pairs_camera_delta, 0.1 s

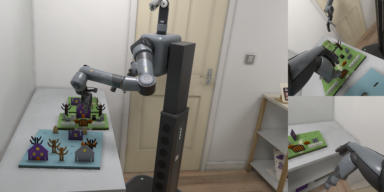R -200 -43 2242, -26 94 -21, -86 -13 49, 96, tips 17 -13 122, 29 106 123, 6 107 125, -18 107 121. L -329 69 1660, -9 93 35, -9 35 -93, 21, tips 17 -28 124, 25 -66 125, 6 -66 125, -13 -40 67. Base. Camera 764, 9 -94 -32

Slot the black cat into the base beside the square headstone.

R: position x=+0 y=+0 z=+0 rotation rx=+0.1 ry=+0.1 rz=+0.0 thumb thumb_x=+0 thumb_y=+0 thumb_z=+0 | L: position x=+2 y=+37 z=-38 rotation rx=+0.1 ry=-6.6 rz=-2.4 thumb thumb_x=+0 thumb_y=+0 thumb_z=+0 index index_x=+0 index_y=+0 index_z=+0 middle middle_x=+0 middle_y=+0 middle_z=+0 ring ring_x=+0 ring_y=+0 ring_z=-1 | base forward=+0 left=+0 turn_left=+0.0
